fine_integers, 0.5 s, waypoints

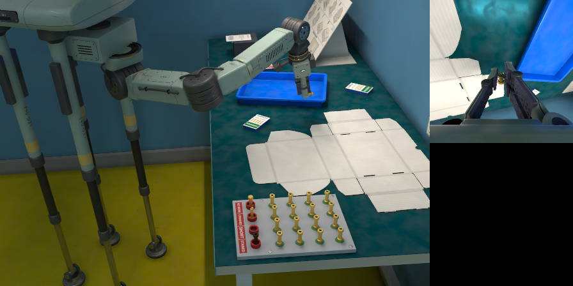R 751 264 108, 7 27 -96, -44 87 22, 13. Base. Camera 1121 -1182 839, -38 76 -53, 91 41 -7
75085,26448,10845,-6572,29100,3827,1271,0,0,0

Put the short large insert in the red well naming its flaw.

75904,11737,12346,1848,29611,7468,857,-6,6,0
